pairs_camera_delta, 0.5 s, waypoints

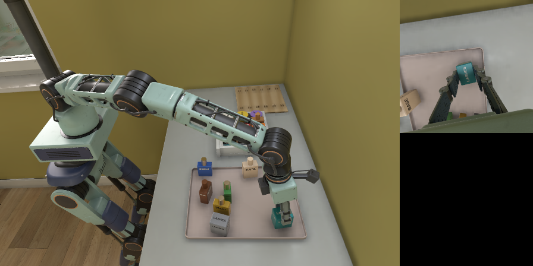R 243 231 775, 26 71 65, 11 65 -75, 39. Base. Camera 1589, -10 -75 -65

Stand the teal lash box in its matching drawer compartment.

position x=-30 y=-100 z=-12 rotation rx=+0.1 ry=+1.4 rz=+1.3 grip=-3
